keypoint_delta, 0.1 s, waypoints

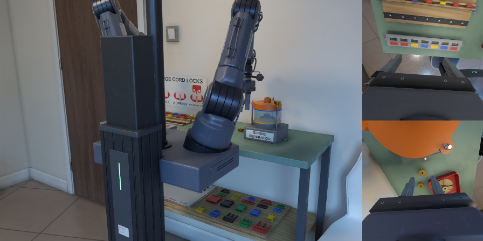R 273 328 1517, 0 100 -1, -72 0 -69, 42. L -210 245 1687, 0 100 0, 81 0 -58, 110. Base. Camera 442, 0 24 97, 100 2 0

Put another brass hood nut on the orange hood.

R492569510490499509507500494 L500500500 B501501500
